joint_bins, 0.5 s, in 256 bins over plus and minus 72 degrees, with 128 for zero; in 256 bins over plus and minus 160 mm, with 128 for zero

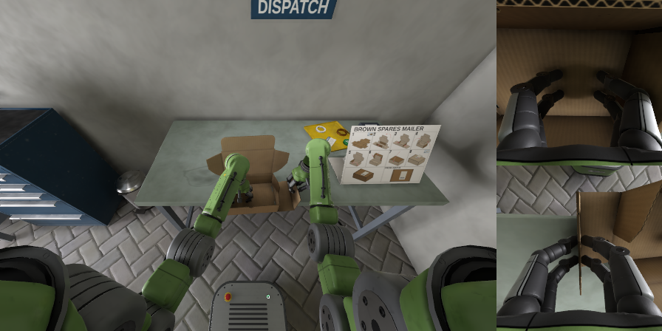R joints 7 -4 65 46 61 -139 -45, 528 -221 68, -1 12 -99, -7 99 13, 1, tips 18 -7 147, 18 10 147, -18 9 147, -18 -7 147. L joints -20 -6 65 41 42 -123 -24, 504 40 18, 1 0 -100, -6 100 0, 50, tips 18 33 147, 18 -33 146, -18 -33 147, -18 33 147. Torso joints 742. Base. Head 0 50. Camera 104 0 735, 64 0 -76, 0 -100 0

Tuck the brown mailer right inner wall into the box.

124 125 137 125 131 121 136 0 128 137 123 128 116 121 128 117 121 128 140 121 128 128 128 128 128 128 128 133 128 128 128 128 126 128 128 128 128 128 128 128 128 128 128 128 128 128
